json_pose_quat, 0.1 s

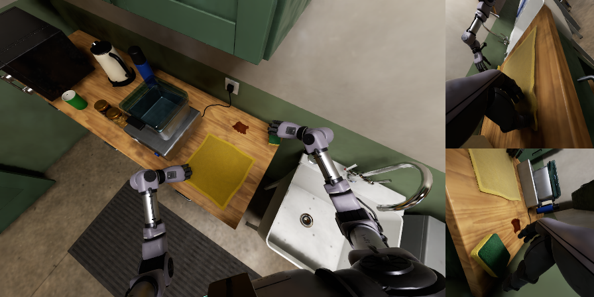R 524 -401 991, 52 -17 -84, 39 92 5, 88, tips 15 -5 125, 25 98 125, 5 98 125, -15 99 122, -38 93 108. L 441 144 918, 37 -20 -91, 25 96 -11, 35, tips 14 -21 124, 23 -71 126, 5 -70 125, -13 -70 122, -33 -72 110. Base. Camera 216 -13 1712, 37 -9 -92, -24 -97 0
{"right": {"position": [0.524, -0.401, 0.991], "rotation": [0.283, 0.195, 0.938, -0.034], "gripper": 0.088, "thumb": [0.015, -0.005, 0.125], "index": [0.025, 0.098, 0.125], "middle": [0.005, 0.098, 0.125], "ring": [-0.015, 0.099, 0.122], "little": [-0.038, 0.093, 0.108]}, "left": {"position": [0.441, 0.144, 0.918], "rotation": [0.201, 0.111, 0.970, -0.080], "gripper": 0.035, "thumb": [0.014, -0.021, 0.124], "index": [0.023, -0.071, 0.126], "middle": [0.005, -0.070, 0.125], "ring": [-0.013, -0.070, 0.122], "little": [-0.033, -0.072, 0.110]}, "base": [0.000, 0.000, 0.000]}

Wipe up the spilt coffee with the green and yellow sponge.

{"right": {"index": [0.025, 0.098, 0.126], "ring": [-0.016, 0.099, 0.122], "little": [-0.038, 0.096, 0.106]}, "left": {"position": [0.441, 0.143, 0.915], "rotation": [0.200, 0.110, 0.970, -0.082], "gripper": 0.000, "thumb": [0.018, -0.051, 0.114], "index": [0.022, -0.054, 0.121], "middle": [0.005, -0.061, 0.122], "ring": [-0.012, -0.064, 0.122], "little": [-0.032, -0.065, 0.110]}}
